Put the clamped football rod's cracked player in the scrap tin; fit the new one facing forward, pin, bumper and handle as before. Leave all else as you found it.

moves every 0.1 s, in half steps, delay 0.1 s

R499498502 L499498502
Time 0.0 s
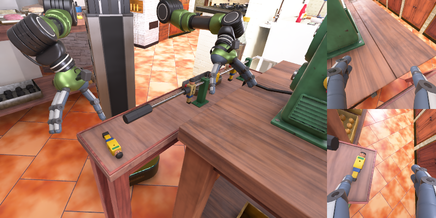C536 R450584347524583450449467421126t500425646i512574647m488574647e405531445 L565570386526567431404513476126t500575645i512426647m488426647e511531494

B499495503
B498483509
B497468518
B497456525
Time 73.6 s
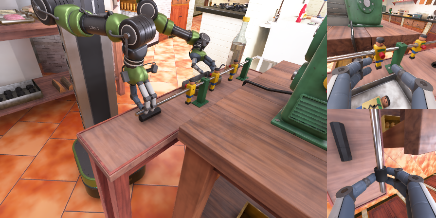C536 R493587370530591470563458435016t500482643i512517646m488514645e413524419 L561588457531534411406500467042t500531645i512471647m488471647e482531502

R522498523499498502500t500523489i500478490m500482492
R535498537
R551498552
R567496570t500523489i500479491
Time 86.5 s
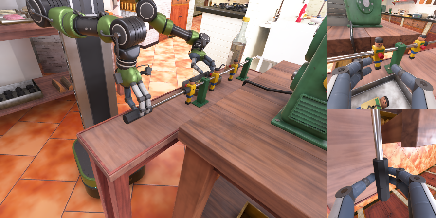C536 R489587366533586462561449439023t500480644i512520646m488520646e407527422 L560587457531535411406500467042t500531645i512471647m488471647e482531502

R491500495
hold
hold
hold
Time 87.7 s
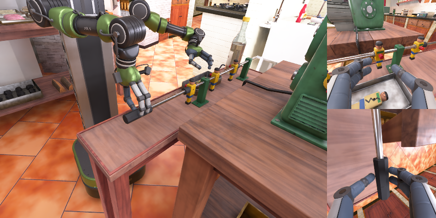C536 R488585367534586461560449439032t500476644i512525646m488525647e405527423 L556581462541533415409508460042t500531645i512471647m488471647e469532500

R464444533493498487500i500504500 L477470522501492489500
R457436543488500484500t500498500i500501500m500501500 L483478516502494492500
R450430551486500484500 L488486510500496496500
R448432551484500483500t500499500
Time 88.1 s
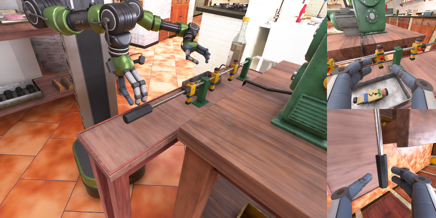C536 R483576372540581458557442442042t500471645i512529647m488530647e394531430 L553577466547531417411514456042t500531645i512471647m488471647e463532498

R454444544487500486500
R467458532490500490500
R482476517494500494500
hold
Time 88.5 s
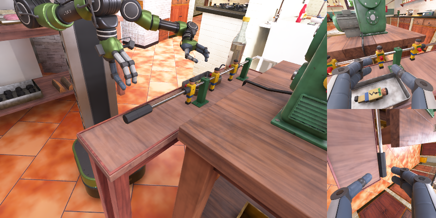C536 R476567379546575452552434447042t500470645i512529647m488530647e385532436 L553576466547531417412515455042t500531645i512471647m488471647e462532498

hold
R497498501
hold
hold
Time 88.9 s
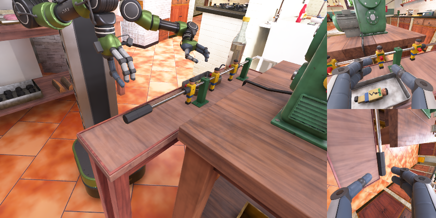C536 R476566379546574452552433447042t500470645i512529647m488530647e384532436 L553576466547531417412514455042t500531645i512471647m488471647e462532498

hold
hold
L499500502
hold
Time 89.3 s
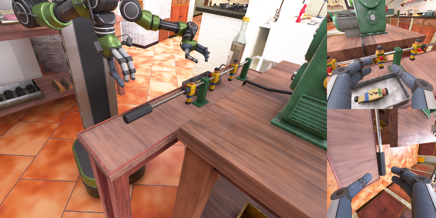C536 R476566380546574452552433447042t500470645i512529647m488530647e384532436 L553576466547531417412514455042t500531645i512471647m488471647e462532498

hold
hold
hold
hold
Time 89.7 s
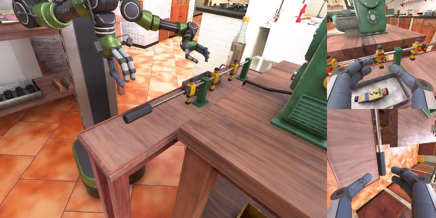C536 R476566380546574452552433447042t500470645i512529647m488530647e384532436 L553577466547531417412514455042t500531645i512471647m488471647e463532498

done
